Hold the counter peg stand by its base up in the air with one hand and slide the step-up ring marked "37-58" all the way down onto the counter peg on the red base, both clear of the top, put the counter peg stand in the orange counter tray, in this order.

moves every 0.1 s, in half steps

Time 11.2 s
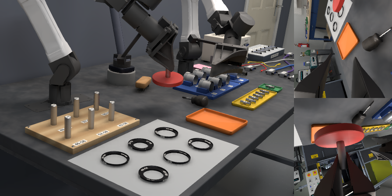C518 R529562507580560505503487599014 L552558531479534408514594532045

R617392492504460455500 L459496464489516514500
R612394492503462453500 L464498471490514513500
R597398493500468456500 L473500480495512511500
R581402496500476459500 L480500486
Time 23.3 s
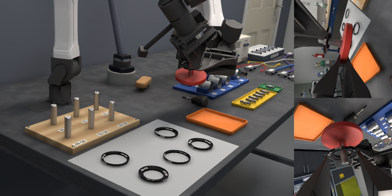C518 R540558505559571538460485590059 L538555515468513406513599509012

R503532508
R502522507
R502516504
R502514504
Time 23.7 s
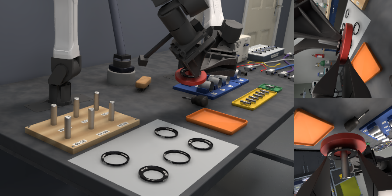C518 R540564506559571538460485590059 L538555515468513406513599509012

R503512503
hold
hold
R496510502
hold
R500500500500500500500
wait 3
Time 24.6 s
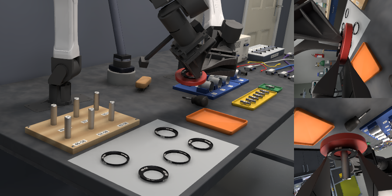C518 R541564506561570538460486590059 L539555515468513406514599509012

R500500500500500500511
hold
R500500503
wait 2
R499496499503504497500
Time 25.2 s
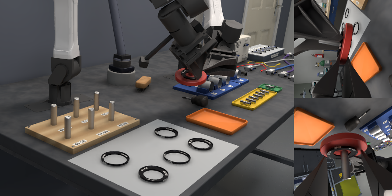C518 R541564506561570538460486590070 L539555515468513406514599509012

R496492499505506494500
R496486499510512487500
R499480499514518480500
R501482501515518478500
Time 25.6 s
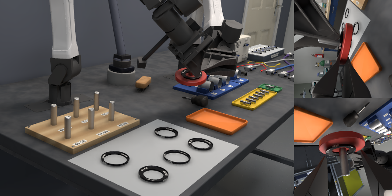C518 R540562506569562537466483592070 L538555515468513406514599509012

R504488504514514480500
R503494503510510487500
hold
R499498501
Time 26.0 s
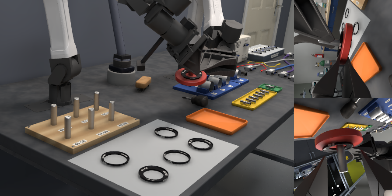C518 R541560506577553535471480594070 L538555515468513406514599509012

hold
R499500499500500500460
R499498499499500499460
R499498499500500500460
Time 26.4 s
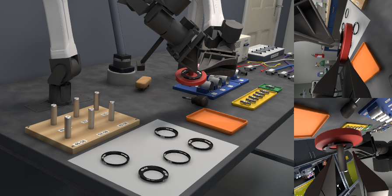C518 R541560507577553535471480594027 L539555515468513406514599509012

R499500499500500500461
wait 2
R503492503501500496500 L493410496466506498500
R511474502500498489500 L493434496476504499500
R520456502499496480500 L494460497486504500500
R528438505498494473500 L497484500494502500500
R534426507499492469500 L494500503500502500500
R534426505498494468500 L497502503503502500500
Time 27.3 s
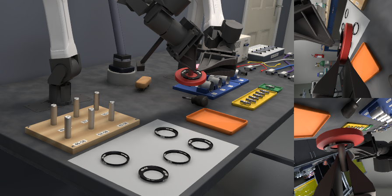C518 R541560506577553535471481594014 L538555515468514406513599510012

hold
hold
hold
L499502501500502500518
hold
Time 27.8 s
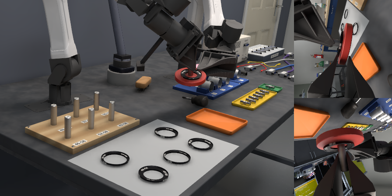C518 R541560507577553535471480594014 L538555516467514407513599510030

hold
hold
L502500504500500500515
L510498515
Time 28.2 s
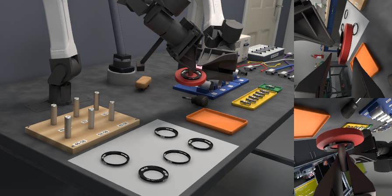C518 R541560507577553535471480594014 L538555516467514407513599510045

R538424500495494468500 L524494530501502496500
R549428491492498471500 L544490544504502487500
R566432480486504471500 L550488549506502479500
R588436462479512472500 L544492541509502470500
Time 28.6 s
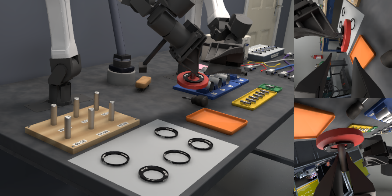C518 R544563504577557529476484596014 L547554525468521408523596514045

R605438450472516474500 L533496532510504466500
R616442444470518474500 L532496525510504463500
R614448446471518473500 L530496523510504460500
R603458455478514471500 L530494523510502460500
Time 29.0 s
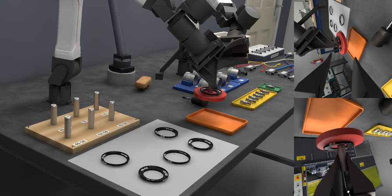C518 R556569494575566508489500599014 L553554530472536411546586521045

R590460466485508469500 L530494523510502460500
R577456479 L532496522512502461500
R569444488 L532496522512504461500
R563426494 L530494523512504461500
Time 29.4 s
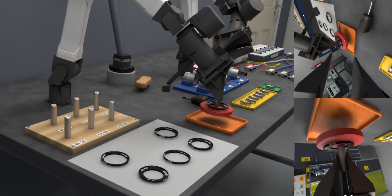C518 R560577490573568504493503600014 L558554534481549415567569525045

L530494523512502461500
R556412496493496463500 L532494522512502461500
L532494522510502463500
L526496519508504469500
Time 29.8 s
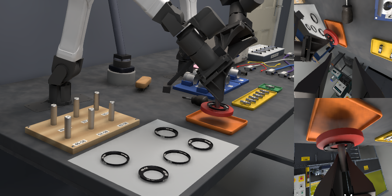C518 R560577491574568504492503600014 L564553539494559420583548529045

L517496514505502477500
L509496508504502487500
hold
hold
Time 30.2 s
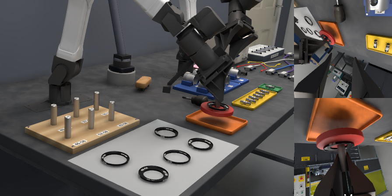C518 R560577491574567504492503600014 L566553540497562421586541529045

L500496497499500499500
L501496499
hold
R556418493
R559430490
R561442491493496463500
R559446493
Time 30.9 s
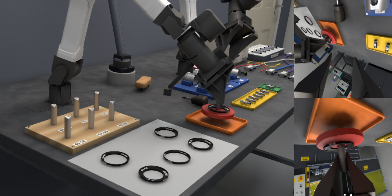C518 R561580490574567504492503600014 L566553540497562421586541529045

R558444491493498463500
R558434488
R558426488
R558422491
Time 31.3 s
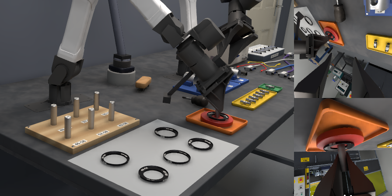C518 R561584490574567504492503600014 L566553540497562421586541529045

R556424493495498465500
R551432490495498470500
R538450495497498477500
R518480498498498490500
R506500500500500497500
R504502498
R504502498500500497500
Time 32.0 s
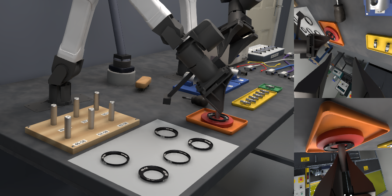C518 R561585490574567504492503600014 L566553540497562421586541529045

R504502501
hold
R500500503500500500500
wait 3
R500500500500500500521
hold
hold
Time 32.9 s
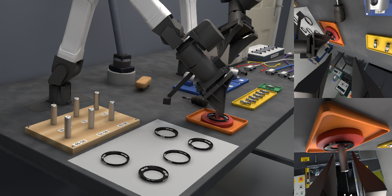C518 R561585491574567504492503600035 L566553540497562421586541529045

hold
R500498500500500500514
R496488499
R489472498
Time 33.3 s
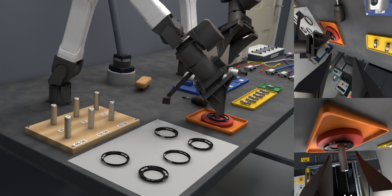C518 R560584490574568504492503600049 L566553540497562421586541529045

R470444497
R453424494500500497500
R439418495
R435432496
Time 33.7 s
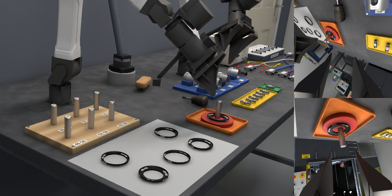C518 R551570489575566504492503600049 L566553540497562421586541529045

R443454499
R459476500
R476490502
hold
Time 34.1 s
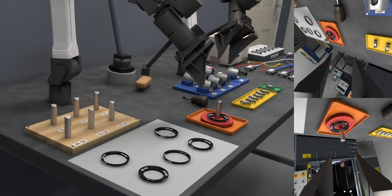C518 R544565489574567504492503600049 L566553540497562421586541529045

R497498500
hold
hold
hold
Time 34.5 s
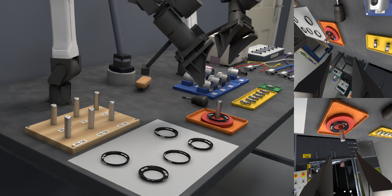C518 R544565489574567504492503600049 L566553540497562421586541529045

hold
hold
hold
hold
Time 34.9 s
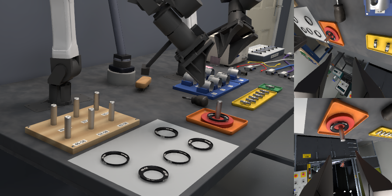C518 R544565489574567504492503600049 L566553540497562421586541529045

done
